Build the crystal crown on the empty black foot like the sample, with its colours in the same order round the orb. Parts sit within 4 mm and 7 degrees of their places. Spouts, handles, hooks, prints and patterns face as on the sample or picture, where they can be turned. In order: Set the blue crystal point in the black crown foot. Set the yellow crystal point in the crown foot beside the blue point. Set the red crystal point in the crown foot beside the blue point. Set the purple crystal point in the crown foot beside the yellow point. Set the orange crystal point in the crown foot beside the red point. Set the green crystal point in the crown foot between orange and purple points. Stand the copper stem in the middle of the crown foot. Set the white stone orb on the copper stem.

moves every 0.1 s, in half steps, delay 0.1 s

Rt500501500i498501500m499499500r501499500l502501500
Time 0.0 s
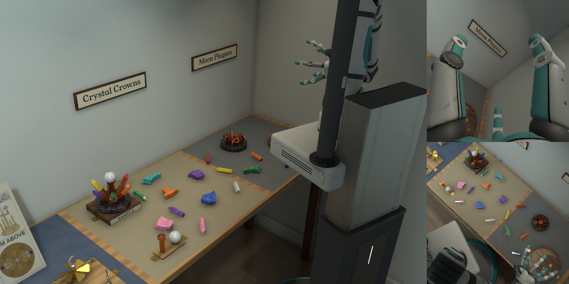C528 R602627676428507569569521570158t500410647i585472647m553573647r447573647l415472647e617540582

Rt500504500i494502501m496495501r504495501l506502501
Rt500524506i482506505m489485505r511485505l518506505
Rt500525507i482506505m489485505r511485505l518506505
Rt500524505i482506504m489484504r511484504l518506504
Rt500513501i482506502m489484502r511484502l518506502
Rt500507499i485505501m489484501r511484501l518506501
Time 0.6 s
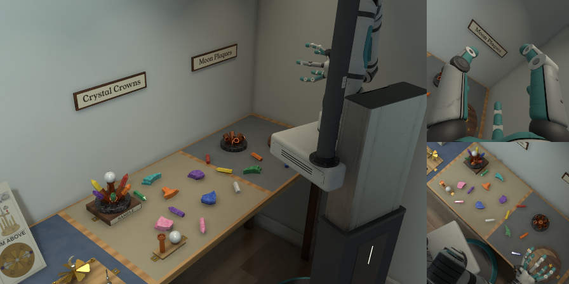C528 R602627676428507569569521570117t500437653i565479652m540555652r460555652l435479652e617540582

Rt500506499i488504500m489485500r511485500l518506500
Rt500508498i491503499m489485499r511485499l518506499
Rt500511498i493502499m489485498r511485498l518506498
Rt500511496i494502498m490486497r511485497l516505497
Rt500511496i495502498m492490497r511485496l512504497
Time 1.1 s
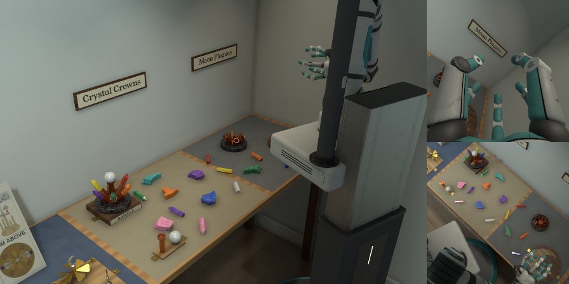C528 R602627676428507569569521570071t500450651i549484651m524533651r476533651l461488651e617540582

Ri495502498m495493497r511486495l508503497
Ri495502498m496495497r510486494l505502497
R498504498500500494500t500501499i495501498m498497498r510486493
R496510496499498484500i496501498r509487492
R494522494497496476500i497501498r509487491
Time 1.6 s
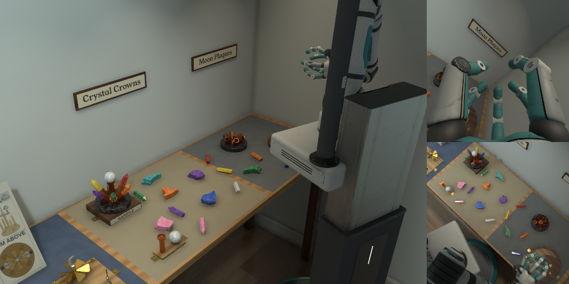C528 R602628676428510569569518570040t500459647i541487648m517523647r491512643l472491647e616539580

R490538494493494468500r509488490
R488552494491492466500r508489489
R488560492489488466500r508489488
R488562492487484468500r507490488
R488564494487482468500r507491487
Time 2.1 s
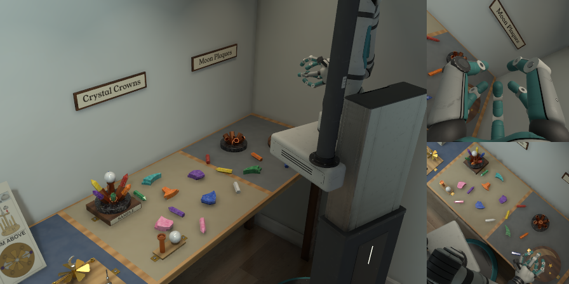C528 R599641674429536561566503575034t500459647i538488647m517523647r503495628l473491647e615539580

R490564494487482470500r506492487
R488564494487480472500r506493487
R488564494485476473500r504495489
R488564494485476473500r502497491
R488564494487474476500r501498493
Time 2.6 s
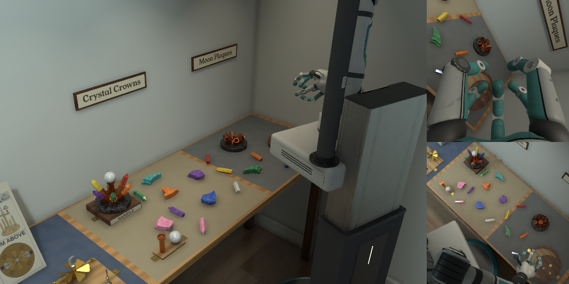C528 R596660672433562540549497587043t500459647i538488647m517523647r512485610l473491647e616541590

R488562494487474478500r500499494
R490560494487472478500
R490560494487472478500
R490560496487472480500
R488560496487470482500
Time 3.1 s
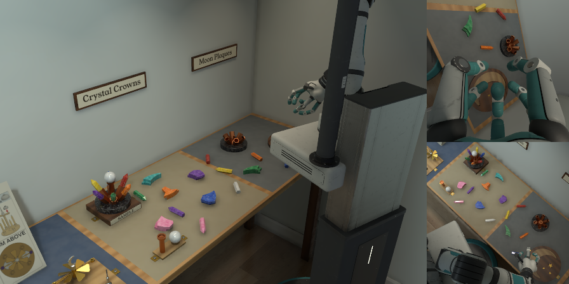C528 R593679670441579514524501597044t500459647i538488647m517523647r512483603l473491647e616547605

R488560494487470482500
R490560494487470482500
R490560494487470484500
R488560494487468484500
R488558494486468486500
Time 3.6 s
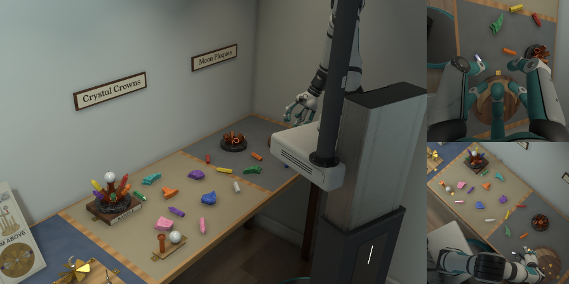C528 R590697668455588487496513599044t500459647i538488647m517523647r512483603l473491647e612558621

R490558494486470486500
R490560494486468486500
R488560494486468486500
R488560494484468485500
R490560494484468487500
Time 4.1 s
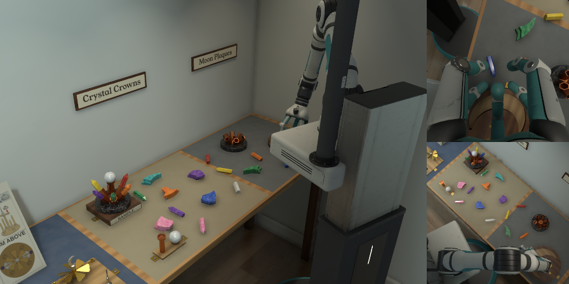C528 R588712666473590465471527592044t500459647i538488647m517523647r512483603l473491647e606570633

R492556496488472490500
R494546496490478492500
R496528496494486494500
hold
R500498498500498500500
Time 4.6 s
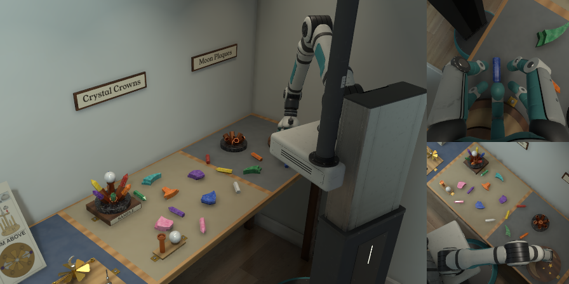C528 R586726665492586451454541579044t500459647i538488647m517523647r512483603l473491647e598585643

hold
hold
R502510496
R504528492
R502536490
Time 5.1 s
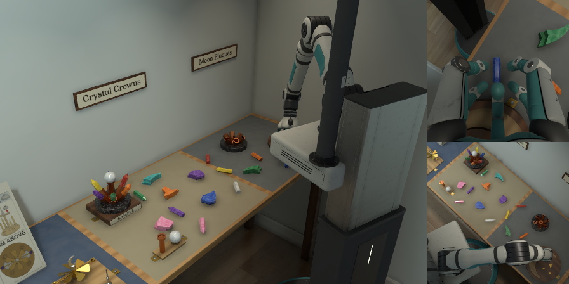C528 R586728664492586450453541578044t500459647i538488647m517523647r512483603l473491647e598587644

R500534492
R500528492
R500522494
R500514496
R500510498
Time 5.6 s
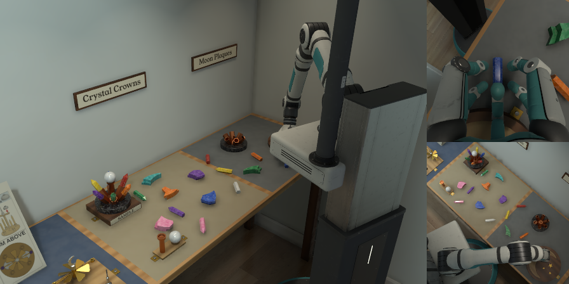C528 R586736663492586450453541578044t500459647i538488647m517523647r512483603l473491647e597592646

R502506498
hold
hold
R500498498
hold
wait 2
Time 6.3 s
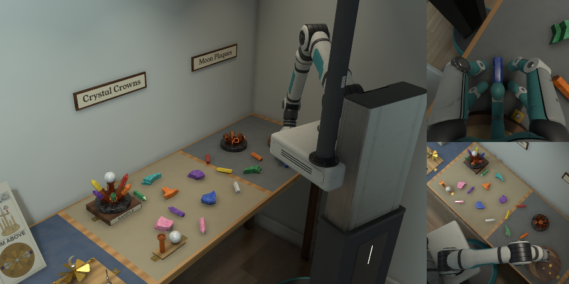C528 R586737662492586450453541579044t500459647i538488647m517523647r512483603l473491647e597593646

R502496498
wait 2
R500498498l502500500
Rm495494501l508502501
Rm494492499l510503499
Rm493491498l511504498
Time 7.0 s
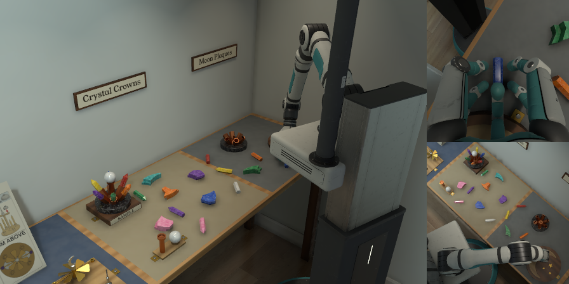C528 R586737662492586450453541579042t500459647i538488647m515521648r512483603l476492648e597592646

Rm492489495l513504495
Rm492489495l512504495
Rm493490495l512504495
Rm492490494l512505494
Rm491490493l512506493
hold
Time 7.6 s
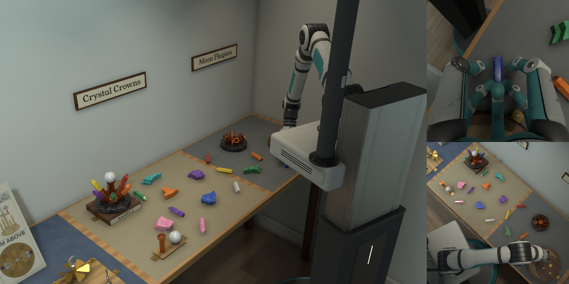C528 R586737662492586450453541579033t500459647i538488647m509510645r512483603l488494645e597592646

hold
R498484500502500502500
R494468506506498506500
R477458523512492514500
R461456539517486523500
R450458548519484527500
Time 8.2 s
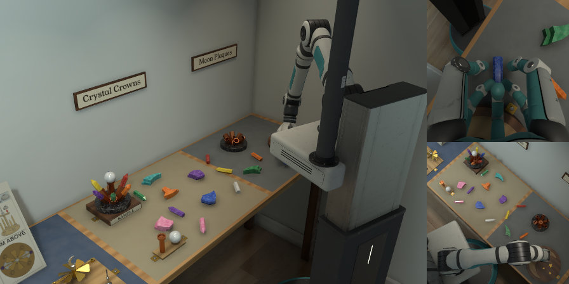C528 R582730666487589456447531579033t500459647i538488647m509510645r512483603l488494645e597585643

R448460550521484527500
R448462552521482527500
R448466550521482527500
R446468552521482527500
R446470554521482527500
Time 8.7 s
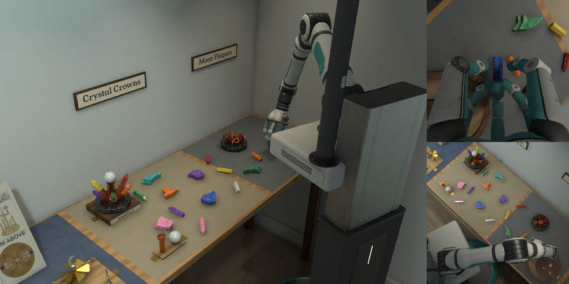C528 R567720681470591470430501571033t500459647i538488647m509509645r512483603l488494645e595581640

R448472552521482525500
R448472552523482525500
R446474552523482525500
R446478552523480525500
R448478552523480525500
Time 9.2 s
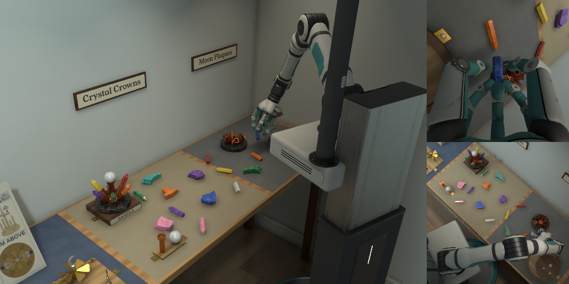C528 R551713697454587482422470554033t500459647i538488647m509509645r512483603l488494645e593583641

R448480550521482525500
R450484550523482525500
R450488550523480523500
R452490548523480523500
R452496546525482523500
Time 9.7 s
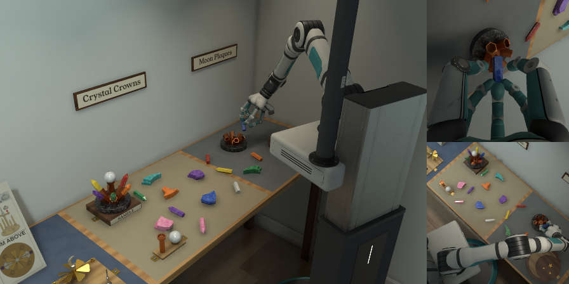C528 R536709712438578490423443529033t500459647i538488647m509509645r512483603l488494645e590593645

R456506545525482525500
R461514541523482523500
R475522527515488519500
R488524512510492512500
R496516502
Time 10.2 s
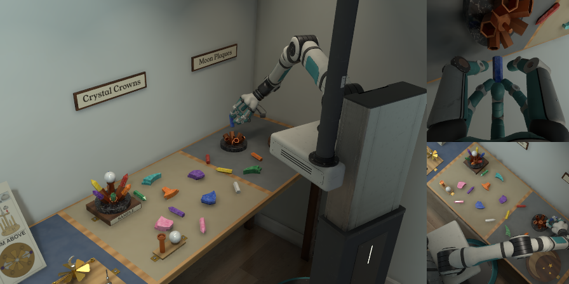C528 R526713723425566493433426506033t500459647i538488647m509509645r512483603l488494645e589608650

R500504498502500502500
hold
hold
hold
R502502496
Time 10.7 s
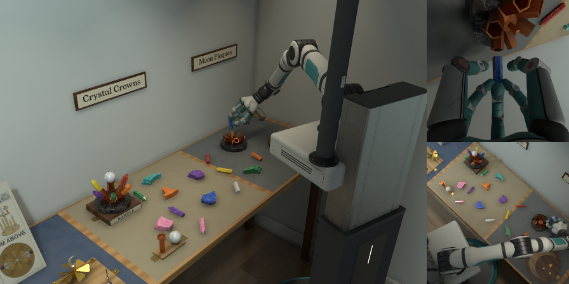C528 R525714723424565493435424504033t500459647i538488647m509509645r512483603l488494645e589608650

R502506494498502498500
R502506492
R500506490
R502506492500502500500
R502506492
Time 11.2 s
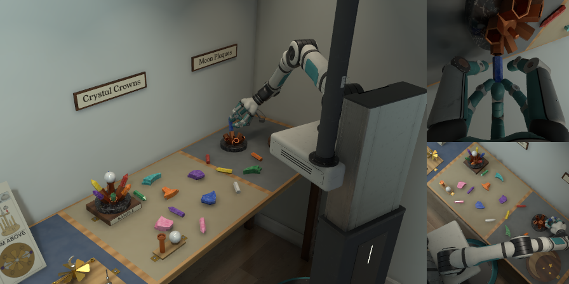C528 R525716722425566493434425505033t500459647i538488647m509509645r512483603l488494645e589608650

R502506492
R502506492
R502506492
R502506492
R502506492
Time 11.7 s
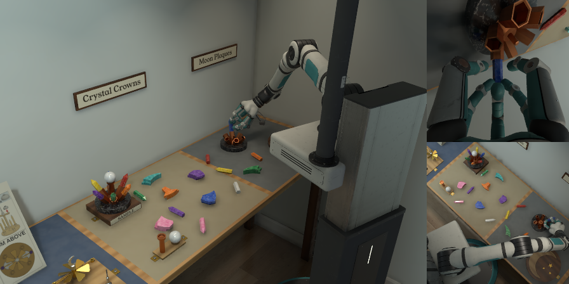C528 R526718720425566494434425506033t500459647i538488647m509509645r512483603l488494645e589608650

R502508492
R502508492
R502506492
R502504494
R502504494
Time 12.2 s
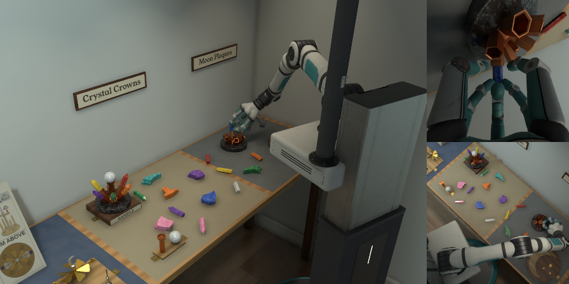C528 R526721718425566494434425505033t500459647i538488647m509509645r512483603l488494645e589609650

R502502494
R502500496
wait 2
Rm505506500l493498500
hold
Rl493498500
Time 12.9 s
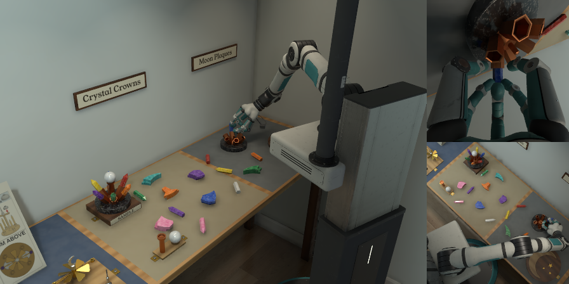C528 R526722718425566494434425505034t500459647i538488647m510510644r512483603l487494644e589609650

R500498498m504507500l492498500
Rm504509501l491498501
Rl491498502
Rm502506502l494499502
hold
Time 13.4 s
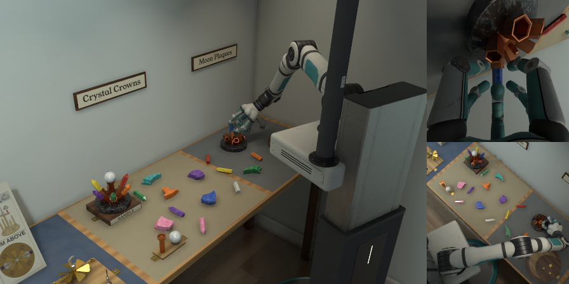C528 R526722718425566494434425506042t500459647i538488647m516521645r512483603l475491646e589609650

hold
R516478499500502498500
R528460495498504496500
R521450477495502484500
R506456452491498470500
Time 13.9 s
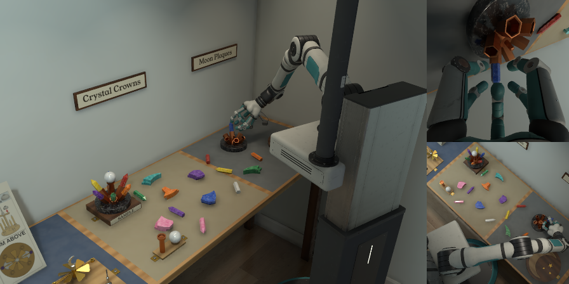C528 R530715716429570494430429508044t500459647i538488647m517523646r512483603l473491646e590600648

R490470438491494464500
R482486427491490464500
R477496423491488464500
R475500421491488464500
R475504421491486464500
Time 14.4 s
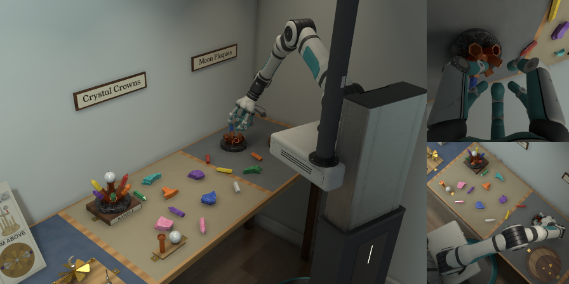C528 R526712696457589482410458506044t500459647i538488647m517523646r512483603l473491646e579585639

R473506421493484464500
R473508421495484466500
R473510421495484466500
R473514421497482466500
R473516423499480468500
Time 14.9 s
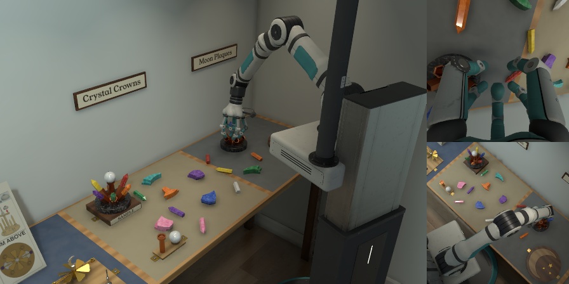C528 R519715674492596474401490493044t500459647i538488647m517523646r512483603l473491646e564583630

R473518425499480468500
R473518425499480468500
R475520427501480468500
R475522427503480468500
R474524429505480468500
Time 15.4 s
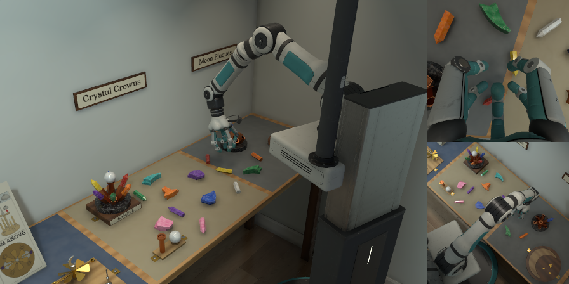C528 R512721656524594476405518476044t500459647i538488647m517523646r512483603l473491646e551588622

R478526433507480470500
R484526447505484476500
R489522466505490482500
R497512484
R500502494500498498500
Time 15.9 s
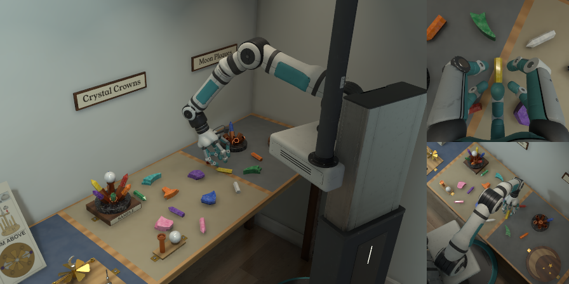C528 R507728642548587486416541464044t500459647i538488647m517523646r512483603l473491646e537599612

hold
hold
R504508500
R506520498
R506526498500502500500
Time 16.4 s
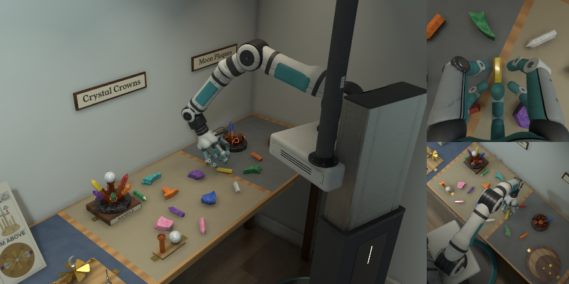C528 R508729642548586486416541463044t500459647i538488647m517523646r512483603l473491646e536600612

R506528498
R508524498
R506518498
R504512498
R504508500
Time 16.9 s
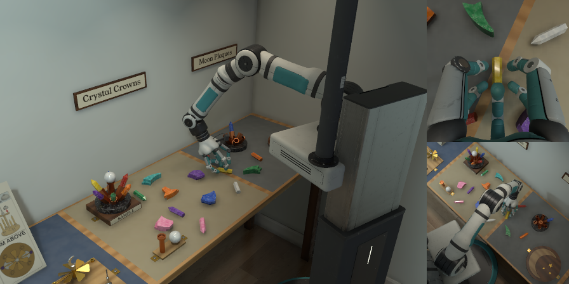C528 R509736642548586485416541464044t500459647i538488647m517523646r512483603l473491646e535605613

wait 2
R502498498
hold
Rm496494501l507503501
Rm495492499l509504499
Rm494491499l510504499
Rm493490496l512504496
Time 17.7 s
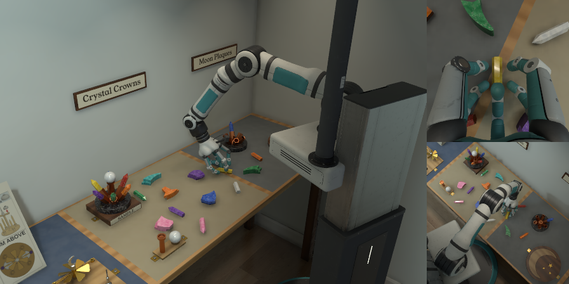C528 R509737642548586485416541464040t500459647i538488647m513518647r512483603l479493647e535606613

Rm493490496l512504496
Rm493490495l512504495
Rm492491495l512504494
Rm491491494l513505493
hold
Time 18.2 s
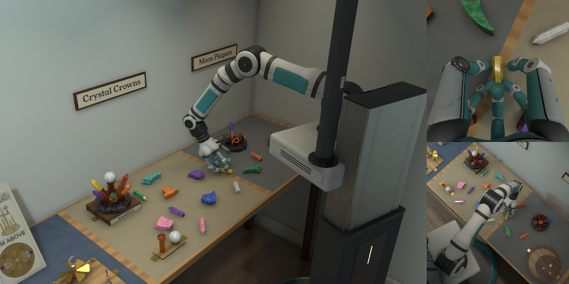C528 R509737642548586485416541464034t500459647i538488647m509510645r512483603l488495645e535606613

hold
Rl511507492
hold
R504498500
hold
